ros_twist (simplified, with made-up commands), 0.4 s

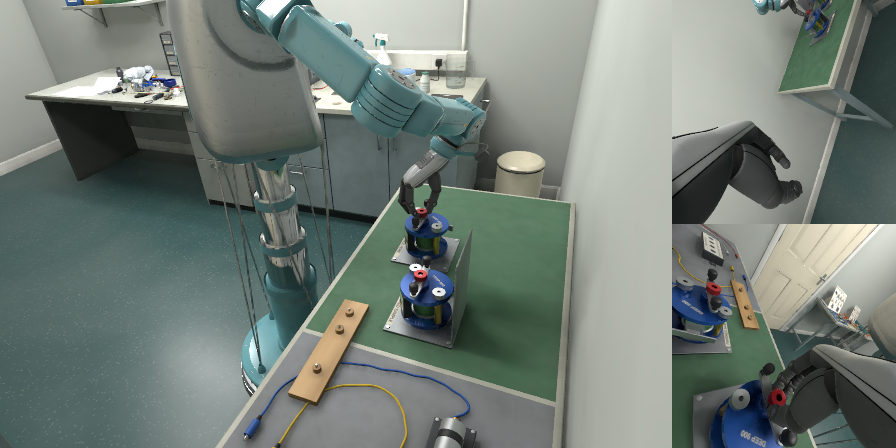R 273 -369 121, 3 -1 -100, -99 13 -3, 16, tips 14 29 124, 24 60 126, 6 59 125. L 459 297 210, 31 14 -94, -42 91 0, 11, tips 16 -28 124, 16 -65 125, 6 -43 74. Base. Camera -155 -1148 656, 23 81 -53, 94 -33 -9

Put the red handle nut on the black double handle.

right_twist: {linear: {x: 0.002, y: -0.001, z: 0.000}, angular: {x: 0.01, y: -0.01, z: -1.58}}
right_gripper: {position: 0.001}
right_thumb: {thumb_x: 0.000, thumb_y: 0.000, thumb_z: 0.000}
right_index: {index_x: 0.000, index_y: 0.000, index_z: 0.000}
right_middle: {middle_x: 0.000, middle_y: 0.000, middle_z: 0.000}
left_twist: {linear: {x: 0.000, y: 0.000, z: 0.000}, angular: {x: 0.00, y: 0.00, z: 0.00}}
left_gripper: {position: 0.011}
left_thumb: {thumb_x: 0.000, thumb_y: 0.000, thumb_z: 0.000}
left_index: {index_x: 0.000, index_y: 0.000, index_z: 0.000}
left_middle: {middle_x: 0.000, middle_y: 0.000, middle_z: 0.000}
cmd_vel: {linear: {x: 0.000, y: 0.000}, angular: {z: 0.000}}
